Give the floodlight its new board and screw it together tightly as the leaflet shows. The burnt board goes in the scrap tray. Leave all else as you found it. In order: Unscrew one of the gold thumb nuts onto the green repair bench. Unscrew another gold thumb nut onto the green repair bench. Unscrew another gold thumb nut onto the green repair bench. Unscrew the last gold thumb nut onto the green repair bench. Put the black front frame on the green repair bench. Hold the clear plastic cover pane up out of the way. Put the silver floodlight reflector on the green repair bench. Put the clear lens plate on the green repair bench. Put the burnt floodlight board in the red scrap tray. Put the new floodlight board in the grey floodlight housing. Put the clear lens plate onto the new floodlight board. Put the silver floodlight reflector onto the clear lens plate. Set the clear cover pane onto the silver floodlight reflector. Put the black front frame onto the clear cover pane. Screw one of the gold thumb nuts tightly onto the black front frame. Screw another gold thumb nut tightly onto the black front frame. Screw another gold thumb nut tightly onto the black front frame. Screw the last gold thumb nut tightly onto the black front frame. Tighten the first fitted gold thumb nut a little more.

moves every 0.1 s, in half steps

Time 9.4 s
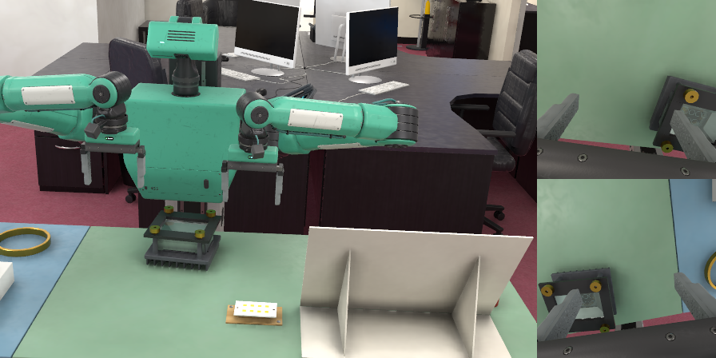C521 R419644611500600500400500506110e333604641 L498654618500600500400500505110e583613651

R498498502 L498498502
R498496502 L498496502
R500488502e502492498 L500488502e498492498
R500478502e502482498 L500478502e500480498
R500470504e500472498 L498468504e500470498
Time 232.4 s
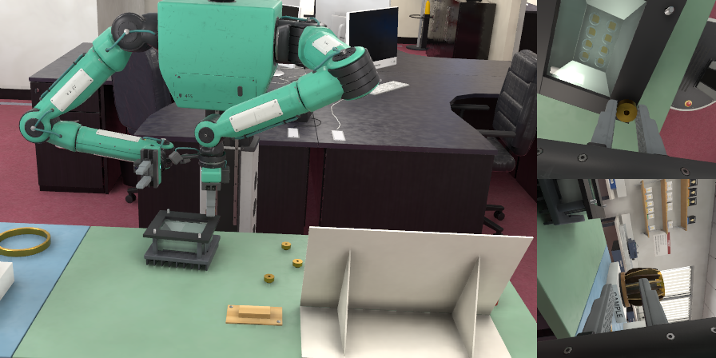C521 R419669683488500401500400500030e336650742 L472676650499600500493500600023e552579633

L504502501500400498508
L504502501500378498500
L502500502500380500500
L500498502498382500500e510522503
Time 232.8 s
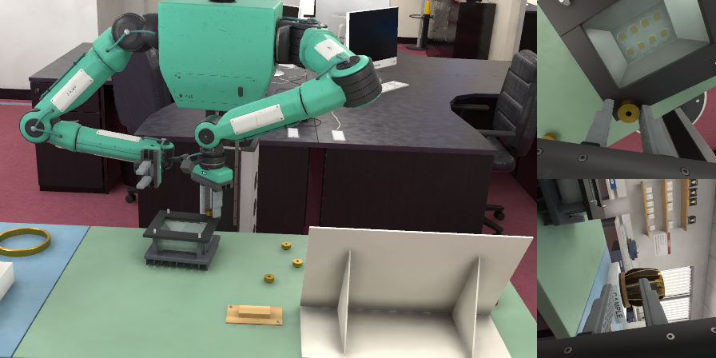C521 R419669683488500401500400500030e336650742 L472677649500600500423500564031e554585634

L501498504500380500500
L500498502500380500500
L502500502500380500500
L502500502500382500500
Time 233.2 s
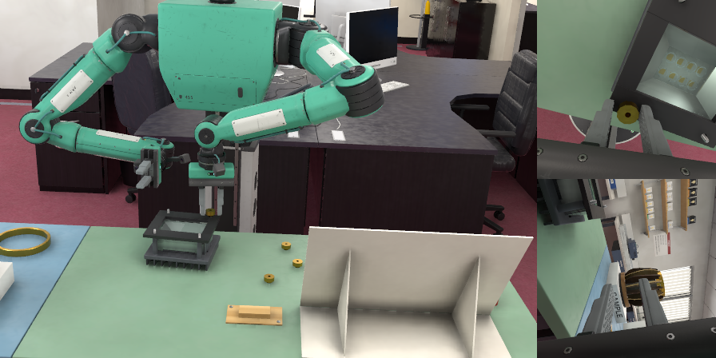C521 R419669683488500401500400500030e336651742 L472677649501600500401501490031e557591635

L500498502500380500500e509528507
L500498502500380500500
L501500504500380500500
L500500502500382500500
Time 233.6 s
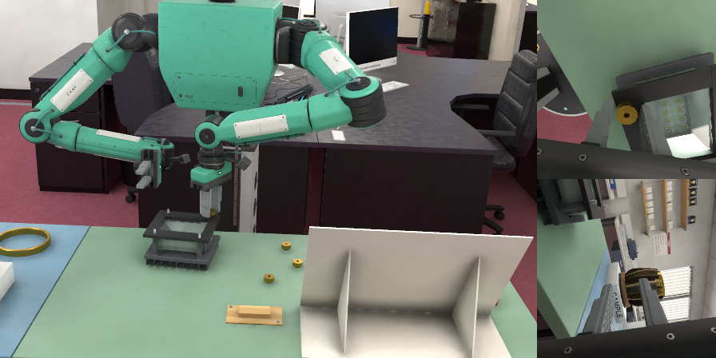C521 R419669683488500401500400500030e336650742 L472677650500600501456501410031e560597637

L500498502500382500500e507524507
L502498502500380498500
L500498502500380498500
L500500502500380500500
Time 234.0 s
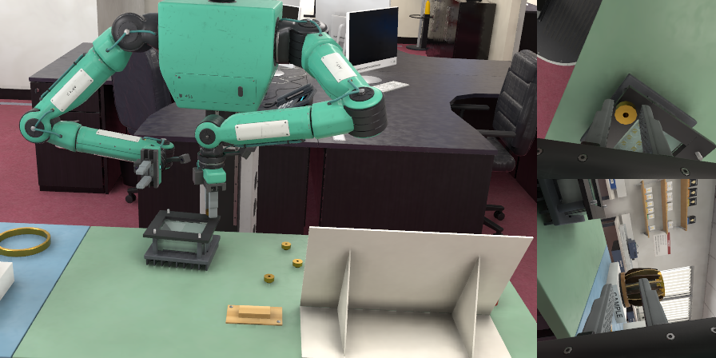C521 R419669683488500401500400500030e336650742 L472677650500600501542501409031e561604639

L500500502500380500500
L500498502500382500500
L500498502500380500500e506530511
L502500502500380498500
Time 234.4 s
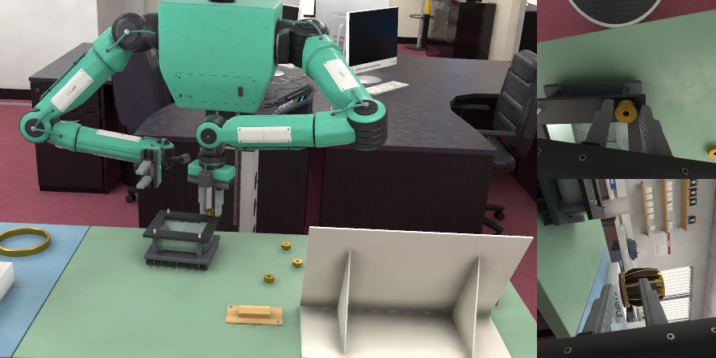C521 R419669683488500401500400500030e336650742 L472677650499600501597501476031e563611642

L500500502500382498500
L500498502500382500500
L502498502500390500469e504532516
L502500502500430500500
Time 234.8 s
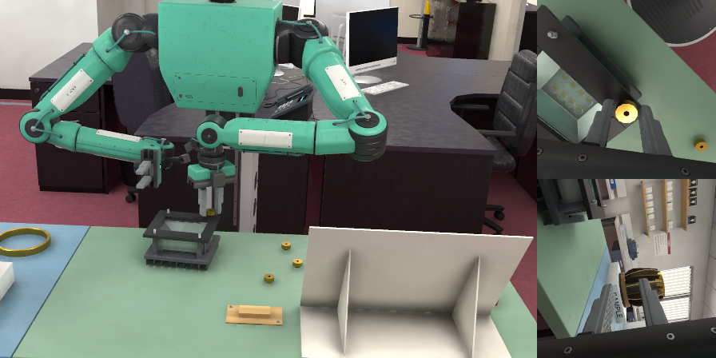C521 R419669683488500401500400500030e336650742 L472677649499600500581501559025e564619645

L500500502500474500500
hold
L500500502500510500500
L500500502500552500500
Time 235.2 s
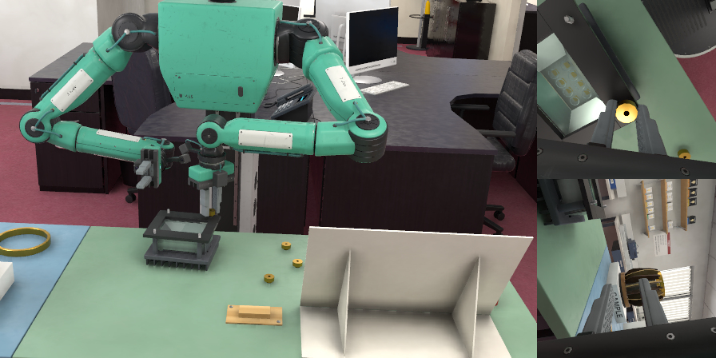C521 R419669683488500401500400500030e336650742 L472677649499600500575501566024e564620645

L502500502500594500500
L502500502498614500500e496460482
L502500502498620500500
L503500504500620500500
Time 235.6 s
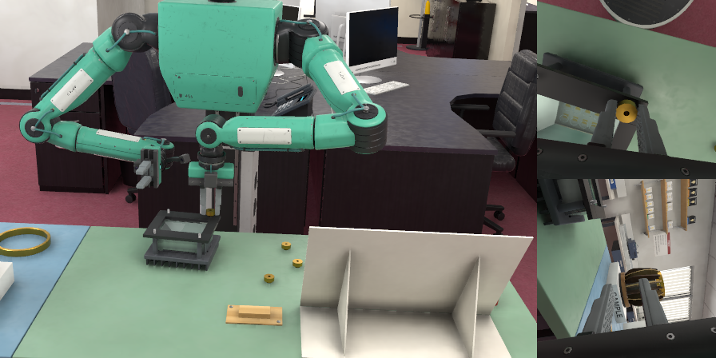C521 R419669683488500401500400500030e336650742 L472677649500600500600500505024e563612642

L503500504500620500500
L503500504500620502500e494464487
L502500502500620502500
L504500501500620500500
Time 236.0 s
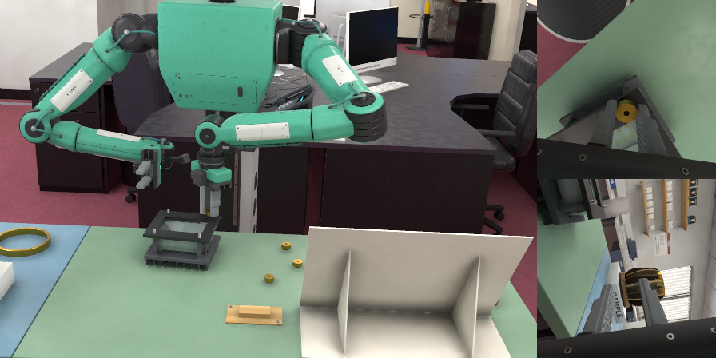C521 R419669683488500401500400500030e336650742 L472677649500600501557500418024e561605639

L504500501500620500500
L504500501500620502500e491468491
L504500501500620502500
L504500501500620500500
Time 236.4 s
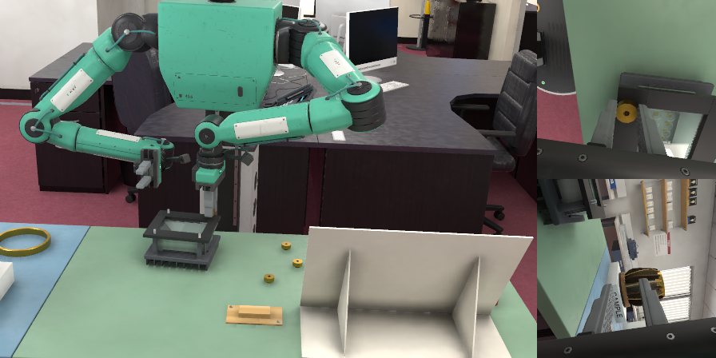C521 R419669683488500401500400500030e336650742 L472677650500600501481501402024e560598637

L504500501498618500500e489468491
L504500501498620500500
L506500501498620500500
L506500501500620500500
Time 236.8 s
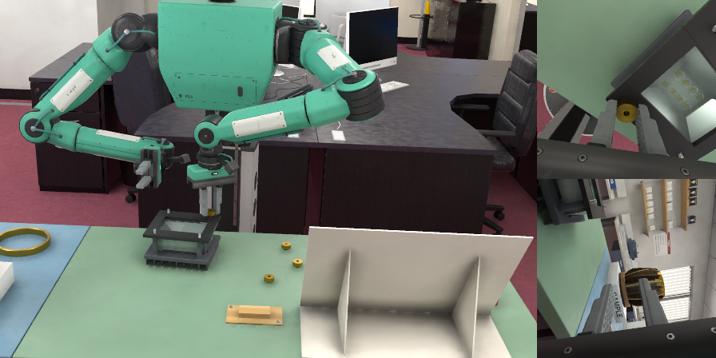C521 R419669683488500401500400500030e336650742 L472677650500600500412500453024e557592635

L506500499500620500500e485468494
L506500499500620500500
L506500499498620500500
L506500499498620500500
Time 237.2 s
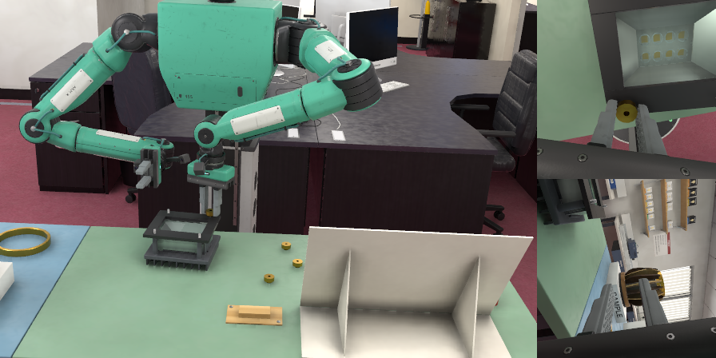C521 R419669683488500401500400500030e336650742 L472677650500600500413500550024e555585634

L506502499500610500500e483472496
L506500499500568500500
L504500499500526500500
hold
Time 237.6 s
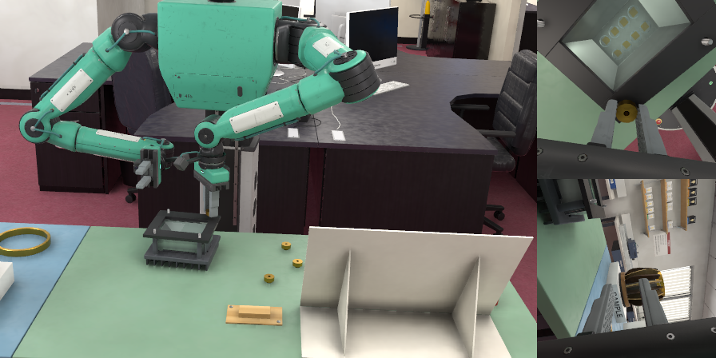C521 R419669683488500401500400500030e336650742 L472677650500600500451500587024e553581633

hold
L504500499500448498510
L504500501500398498508
L502500502500380500500
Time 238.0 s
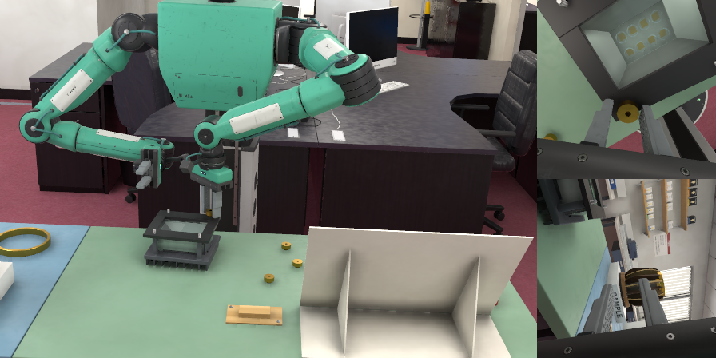C521 R419669683488500401500400500030e336650742 L472677650501600500423500564032e554584634

L502498502498380500500
L500498502500380500500e511526505
L501498504500380500500
L500500502500380500500
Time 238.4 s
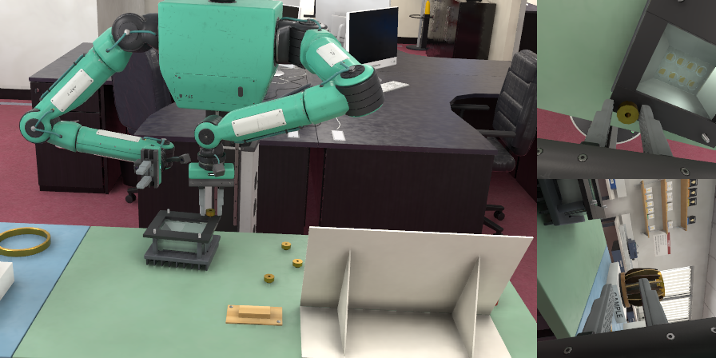C521 R419669683488500401500400500030e336650742 L472677650501600500402501480032e557590635

L500500502500380500500
L502498502500382500500
L502498502500382500500e509524507
L500498502500380500500
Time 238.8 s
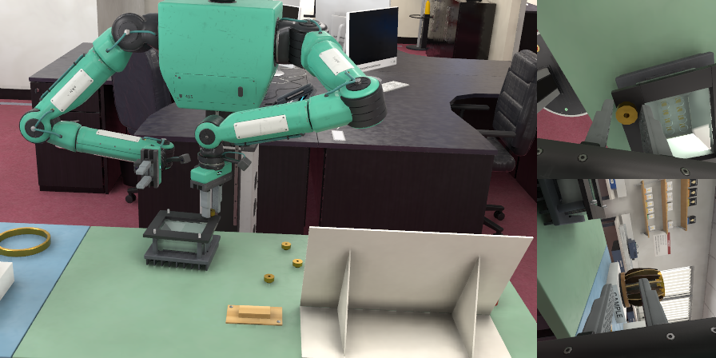C521 R419669683488500401500400500030e336650742 L472677649500600501455501411032e559597636

L500500502500380500500
L500500502500380498500
L500498502500382498500
L500498502500380500500e508530511
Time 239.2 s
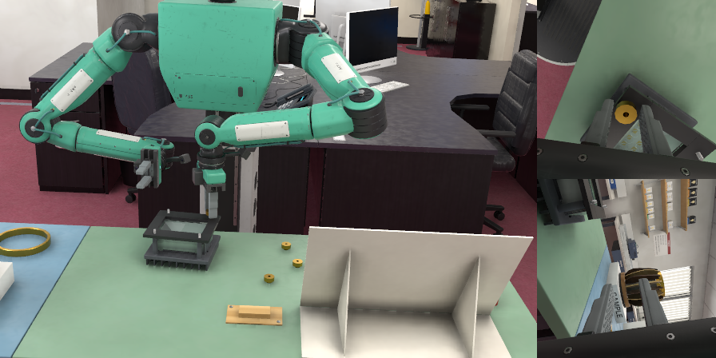C521 R419669683488500401500400500030e336650742 L472677649500600501542501409032e561604639

L501500504500380500500
L500500502500382500500
L502498502500382498500
L502498502500380498500e504532512
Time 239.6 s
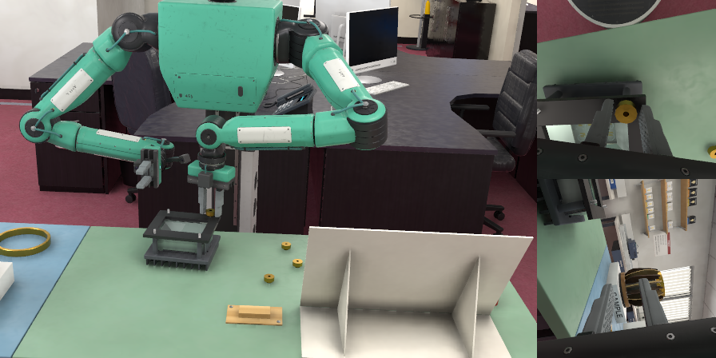C521 R419669683488500401500400500030e336650742 L472677649499600501594501465032e563612642

L500498502500380500500
L500498502500382500500
R500498502 L500500502500388498469
L500500502500428498500
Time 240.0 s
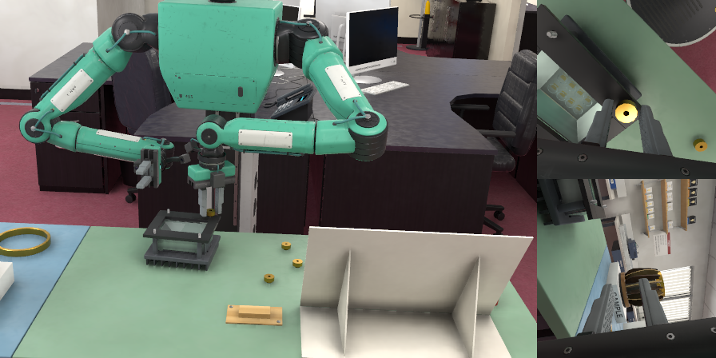C521 R419669683488500401500400500030e336650742 L472677649500600500580500559028e564620645

L500498502500476500500
hold
L502498502500510500500e499490496
L502498502500550500500e501478490
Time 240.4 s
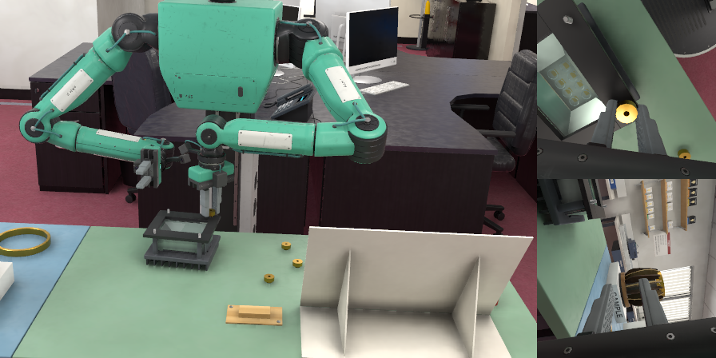C521 R419669683488500401500400500030e336650742 L472677649500600500575500566023e564620645

L502500502498594500500
L502500502498616500500
L502500502500620502500e496462484
L502500502500620502500
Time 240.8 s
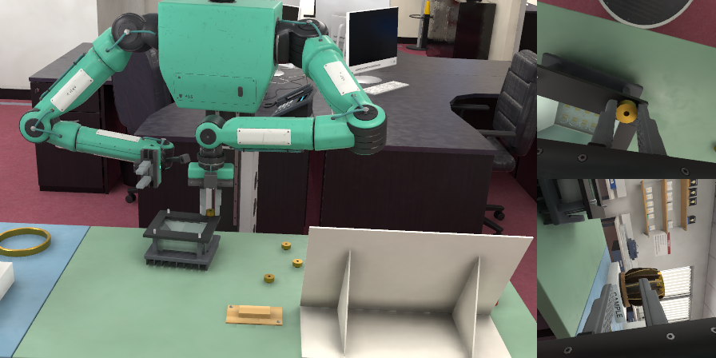C521 R419669683488500401500400500030e336650742 L472677649500600500600500494023e563613642

L502500502498620502500
L502500502498618502500e494462487
L502500502500620502500
L504500501500620502500
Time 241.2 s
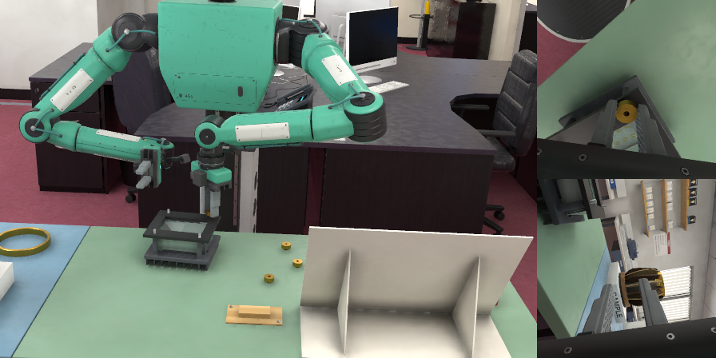C521 R419669683488500401500400500030e336650742 L472677650500600500557500418023e561605639

L504500501500620502500
L504500501500620500500
L504500501500620500500e488466489
L504500501500618500500
